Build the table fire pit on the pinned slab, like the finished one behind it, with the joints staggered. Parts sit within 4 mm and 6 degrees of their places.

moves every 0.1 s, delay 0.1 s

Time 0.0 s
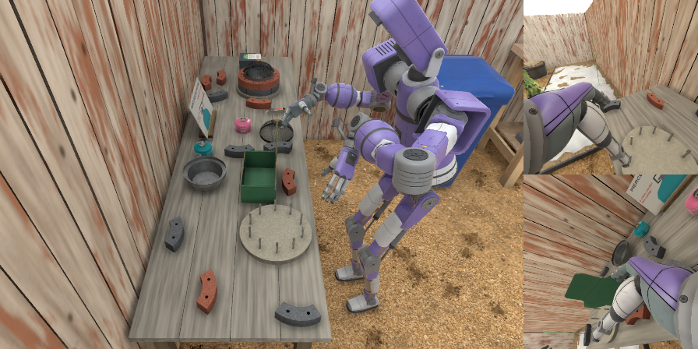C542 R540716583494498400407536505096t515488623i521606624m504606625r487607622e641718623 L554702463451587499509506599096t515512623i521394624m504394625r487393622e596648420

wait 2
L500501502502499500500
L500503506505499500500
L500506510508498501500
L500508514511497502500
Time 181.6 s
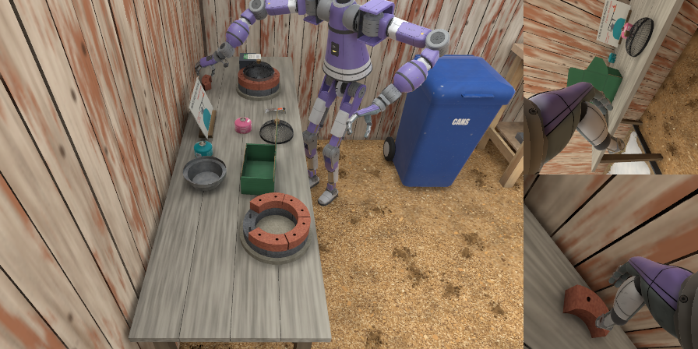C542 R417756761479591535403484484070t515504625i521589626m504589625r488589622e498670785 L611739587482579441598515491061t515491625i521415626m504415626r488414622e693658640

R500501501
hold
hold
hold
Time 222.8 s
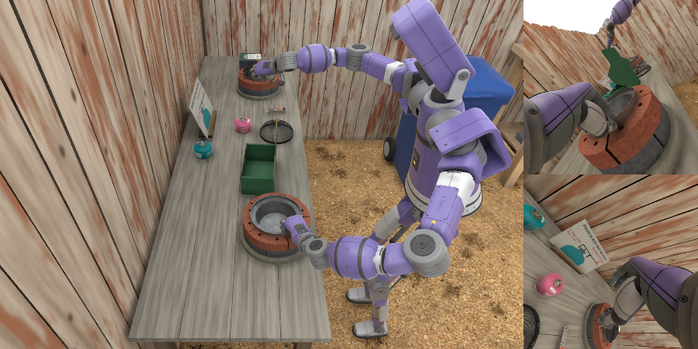C542 R504699634503580560405484526061t515508624i521585626m504585625r488585622e601662610 L528747452476586546532551420000t515459623i521446625m504447625r487445621e604684384

Re499517498
Re499516497
Re499518496
Re498517495
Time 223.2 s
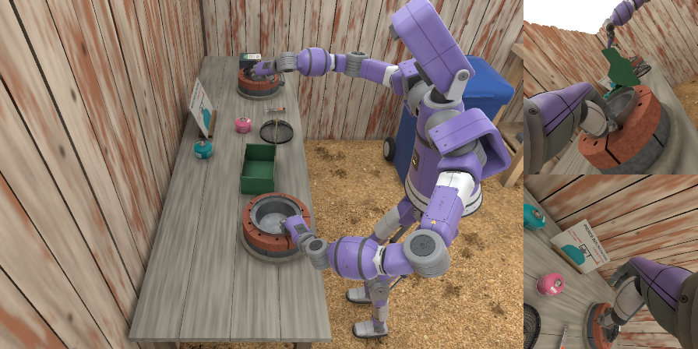C542 R504699634503580560405484526061t515508624i521585626m504585625r488585622e601669609 L528747452476586545532551420000t515459623i521446625m504447625r487445621e604684384

Re498519494
Re497519493
Re496520492
R500500499e497519491 L500500500500500500500t499476489i499520489m501505497r501504498
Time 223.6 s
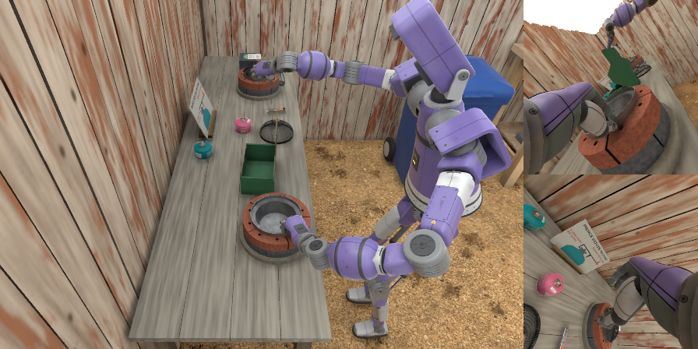C542 R504699634503580560405484526061t515508624i521585626m504585625r488585622e599678606 L528747452476586545532551420000t515459623i521446625m504447625r487445621e604684384

R503503498498500501500e502514496 Lt499492497i500507497m500502499r500501499
R506506497496500503500 L500499500t500501500i500499500m500499500r500499500
R512513494492500505500 L500498501t500501500r500499500
R516517490488500508500 L500497500t500502500i500499500m500498500r500498500
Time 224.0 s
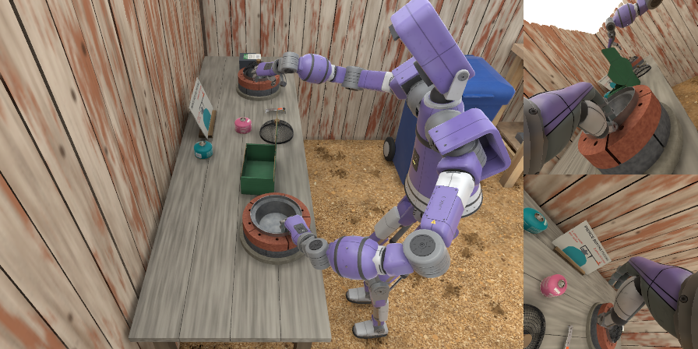C542 R507702632499584554405482527061t515508624i521585626m504585625r488585622e603682606 L528747452477586545532551420001t515461624i521444625m504445626r488444621e604684384

R519521489486500509500 L501497500t500502500i500498500m500498500r500497500
R520522489485500510500 L501497500t500505500i500495500m500493500r500494500
R520523488484500510500 L500496500t500512500i500488500m500488500r500489501
R521524488484500510500 L500493500t500516500i500484500m500486499r500486501
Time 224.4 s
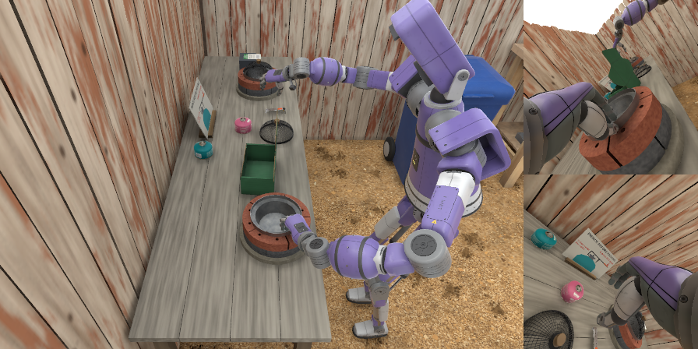C542 R516713626485593532409474532061t515508624i521585626m504585625r488585622e618683613 L528745452476586546532551420018t515469624i521436625m504436625r488435621e604683383

R521524488484500510500 L500487499t500518501i500482500m500485500r500483501
R521523488484500510500 L501480497t500518500i500482500m500483500r500481500
R521525487483500510500 L504471491500498500500t500518500i500483500m500481500r500482500
R521526487484499509500 L506464482501496501500i500489500
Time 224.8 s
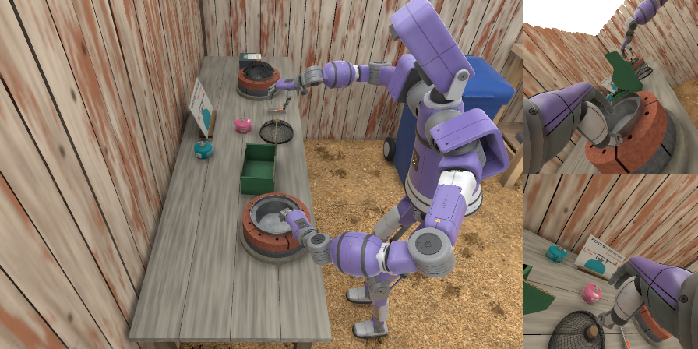C542 R523722620472595512413469538061t515508624i521585626m504585625r488585622e633680617 L529737451476586545532551420056t515488624i521416625m504418625r487415622e606678380

R520526487484499509500 L510463471502495501500r500495500
R519527487484500510500 L514465462502495501500
R516527487484500510500 L516471456502495501500
R512527487485500510500 L516477453502495501500
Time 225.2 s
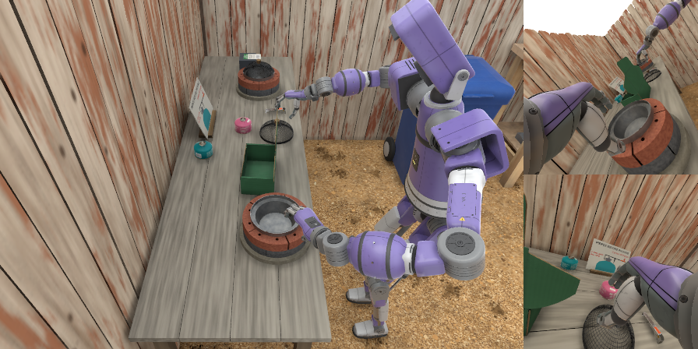C542 R531734613457589487417467546061t515508624i521585626m504585625r488585622e645687614 L535721433470584545538554425069t515495624i521411625m504411625r487410622e620668372

R506527487485500509500 L517484452502495501500
R502528486484500510500 L517489451502495501500
R499526487484500510500 L515495457501495501500
R498526487484500510500 L512500465501496501500
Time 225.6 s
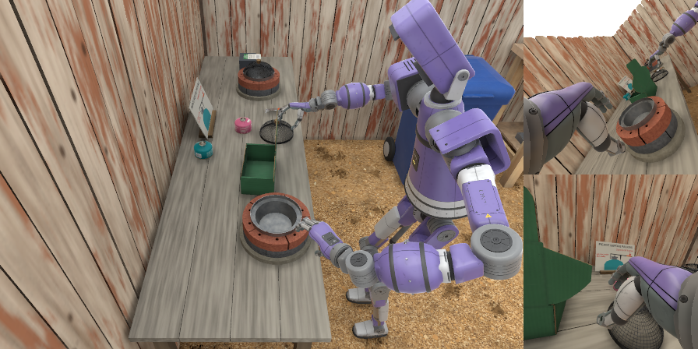C542 R531745607445577467422467554061t515508624i521585626m504585625r488585622e649698608 L542717414465583544543556429070t515495624i521411625m504411625r487410622e632661369

R495524488484500510500 L508503476501497501500
R494524488484500510500 L504504487
R493523489484500510500 L502502495
R492522489485500510500 L501501499
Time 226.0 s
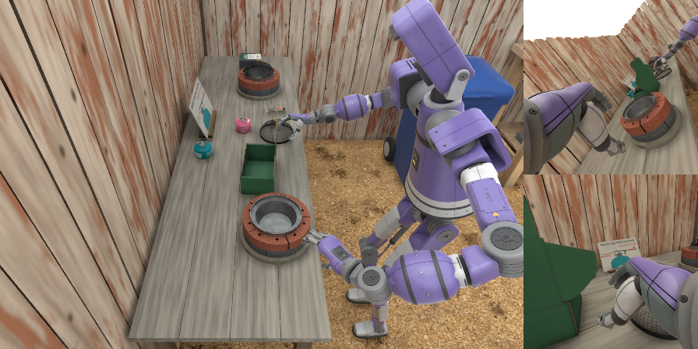C542 R529753602436560453427469560061t515508624i521585626m504585625r488585622e645704605 L544718409464582544543557430070t515495624i521411625m504411625r487410622e634659369

R491520489489500507500
R490520488493500504500
R492515490497500502500
R494510493
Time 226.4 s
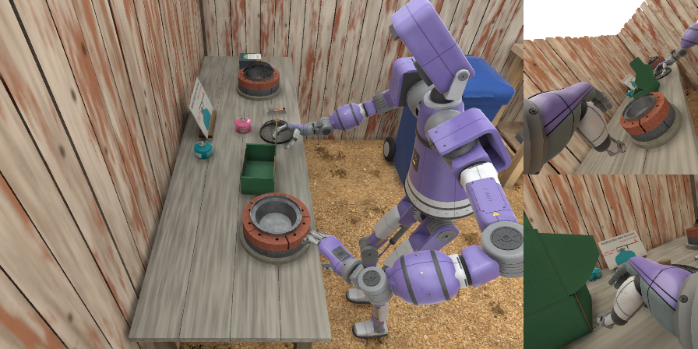C542 R525761597432549446429471564061t515508624i521585626m504585625r488585622e638708601 L544718409464582544544557430070t515495624i521411625m504411625r487410622e634659369

hold
hold
R500500500
hold
R499501500
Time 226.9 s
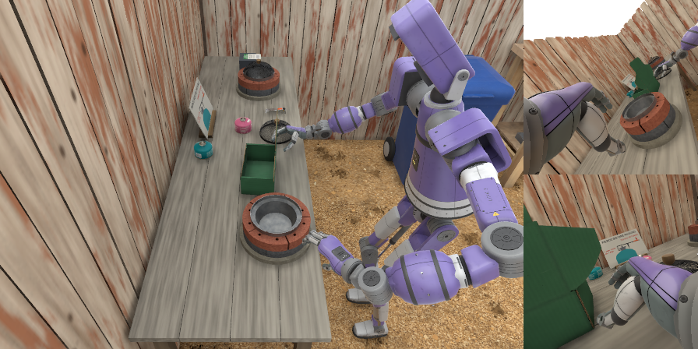C542 R524762596432549446429471564061t515508624i521585626m504585625r488585622e637709600 L544718409464582544543557430070t515495624i521411625m504411625r487410622e634659369

R494502500
R488502500
R480503500
R474505499
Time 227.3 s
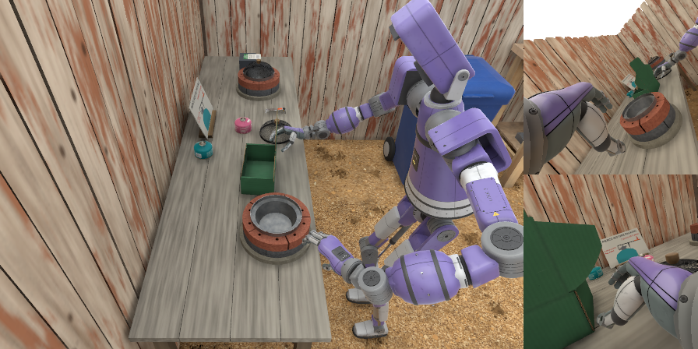C542 R519763596432549446429471564061t515508624i521585626m504585625r488585622e631710599 L544718409464582544543557430070t515495624i521411625m504411625r487410622e634659369

R472506498
R474505496
R483503491
R492501488
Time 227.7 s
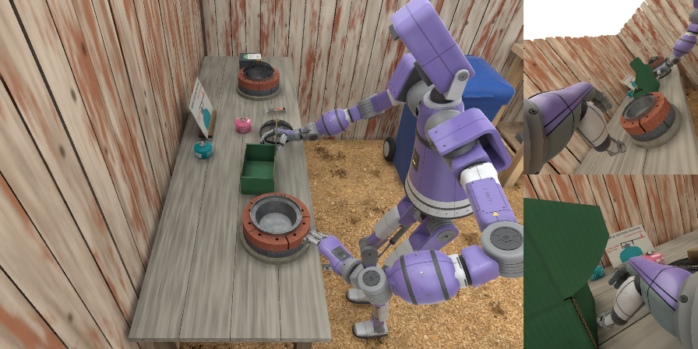C542 R509765593432549446429471564061t515508624i521585626m504585625r488585622e620711595 L544718409464582544544557430070t515495624i521411625m504411625r487410622e634659369

R497501487
R499500488
R500500490
R500500494
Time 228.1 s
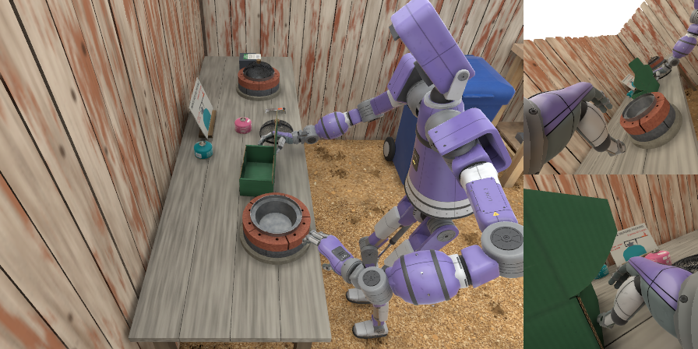C542 R508765588432549446429471564061t515509624i521585626m504585625r488585622e622713593 L544718409464582544543557430070t515495624i521411625m504411625r487410622e634659369

R500500499
R502500504
R507499508
R514498511
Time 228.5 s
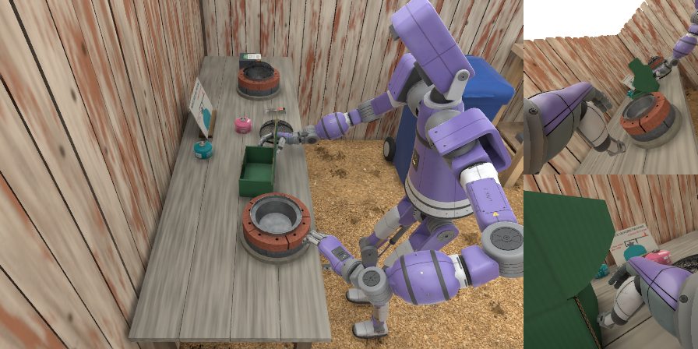C542 R509765590432549446429471564061t515509624i521585626m504585625r488585622e623713593 L544718409464582544543557430070t515495624i521411625m504411625r487410622e634659369

R523495509
R529493506
R527491506504500497500
R522488508509500494500
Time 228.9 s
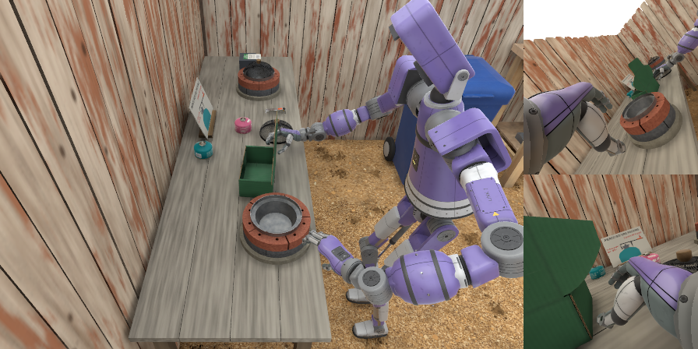C542 R520762593432552448428471563061t515509624i521585626m504585625r488585622e635711598 L544718409464582544543557430070t515495624i521411625m504411625r487410622e634659369

R516486511513500492500
R513485513515500491500
R509484514515499491500
R507483515515500490500
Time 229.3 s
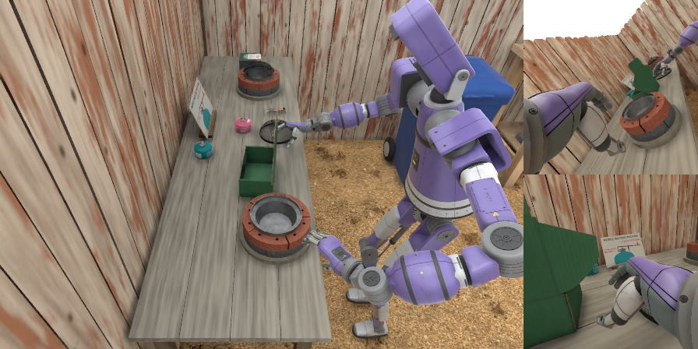C542 R527755600442572462424467555061t515509624i521585626m504585625r488585622e644709601 L544718409464582544543557430070t515495624i521411625m504411625r487410622e634659369

R505482516516500490500
R504483516516500490500e502486511
R504483516515500490500
R503482517516500490500
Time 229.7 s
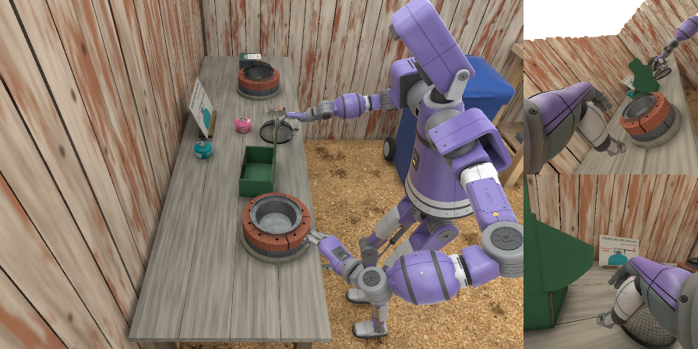C542 R529748608453587481419467548061t515509624i521585626m504585625r488585622e645703605 L544718409464582544543557430070t515495624i521411625m504411625r487410622e634659369

R503485517516500490500
R502485517516500490500
R501487517515500490500
R500488517516500490500
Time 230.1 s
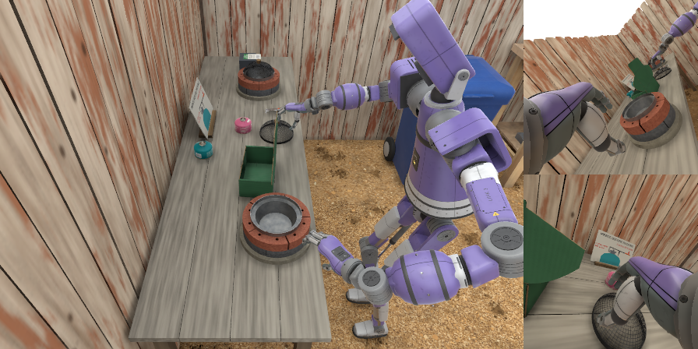C542 R530743615465594500415468541061t515509624i521585626m504585625r488585622e642696610 L544718409464582544543557430070t515495624i521411625m504411625r487410622e634659369

R499491517516500490500
R497494517515500490500
R495496518516500489500
R493499516516500490500
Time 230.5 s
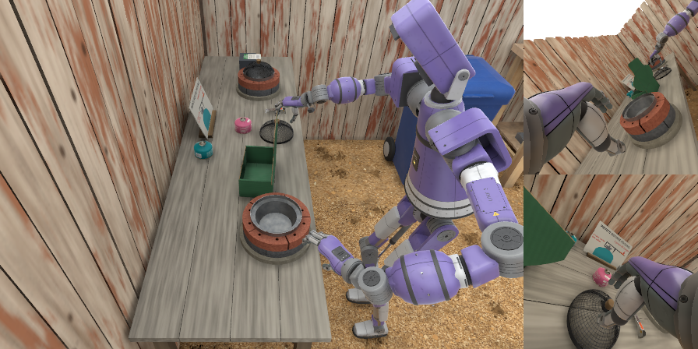C542 R529740625482595526409473533061t515509624i521585626m504585625r488585622e636691613 L544718409464582544543557430070t515495624i521411625m504411625r487410622e634659369

R492502514515500490500
R491505512515501490500
R490507511516500490500
R489508509516500491500
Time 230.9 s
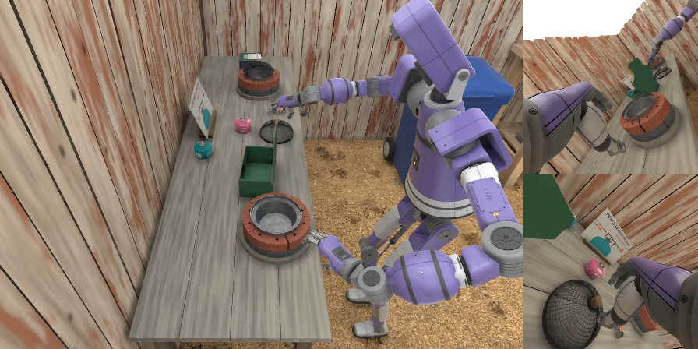C542 R526742630494589545406479528061t515509624i521585626m504585625r488585622e627694610 L544718409464582544544557430070t515495624i521411625m504411625r487410622e634659369

R489509509514500491500
R490509508512500492500
R491508508
R494506506503500499500
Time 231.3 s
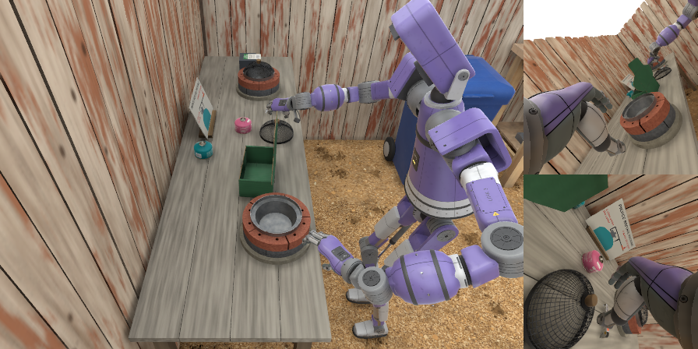C542 R522746635503580560405484525061t515509624i521585626m504585625r488585622e619698605 L544718409464582544544557430070t515495624i521411625m504411625r487410622e634659369

R497503504
L500500500
hold
hold
R500505501t500506500i500496500m500495500r500495500
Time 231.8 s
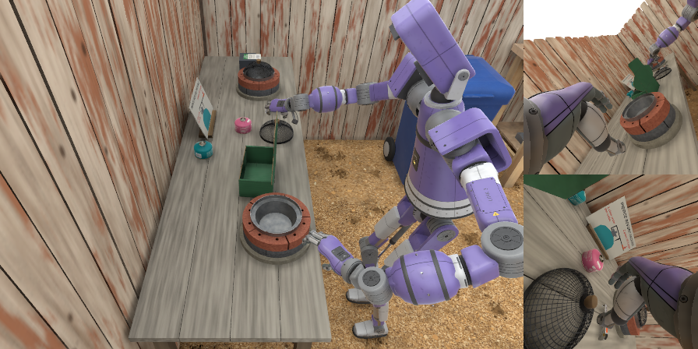C542 R522746635503580560405484525061t515509624i521585626m504585625r488585622e618699604 L544718409464582544543557430070t515495624i521411625m504411625r487410622e634659369

R500510502
R500515502499500500500i500496500m500495500r500495500
R500517502t500504500i500495500m500495500r500495500
R500517501t500504500i500495500m500495500r500495500
